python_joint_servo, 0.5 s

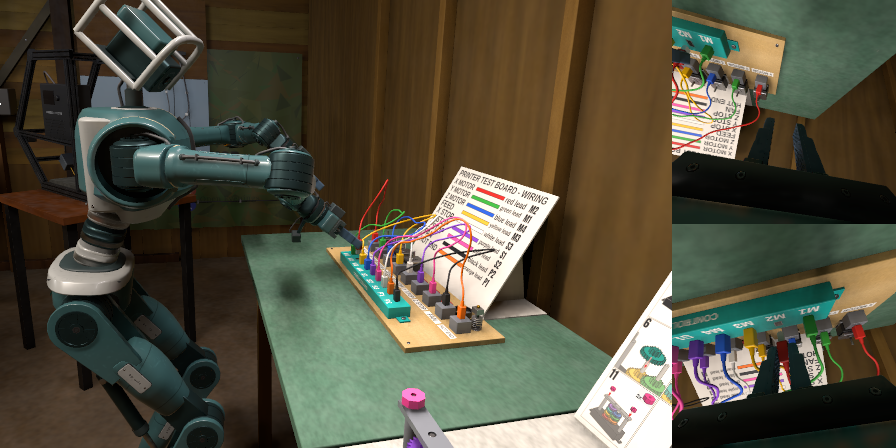R joints 91 29 -110 110 29 -73 100, 555 -85 84, 79 -1 -61, 0 100 -1, 13. L joints 90 43 -83 124 49 -87 80, 501 130 197, 71 -1 -71, 1 100 -1, 26. Torso joints 336. Base. Camera 161 -1305 467, 26 93 -25, 97 -26 3
right.servo_j([1.588, 0.503, -1.918, 1.918, 0.507, -1.271, 1.741])
right.gripper.move(0.013)
left.servo_j([1.571, 0.750, -1.455, 2.172, 0.862, -1.521, 1.397])
left.gripper.move(0.026)
torso.move(0.336)
base.move(0.000, 0.000, 0.000)

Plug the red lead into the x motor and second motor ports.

right.servo_j([1.545, 0.497, -1.931, 1.901, 0.456, -1.263, 1.766])
right.gripper.move(0.000)
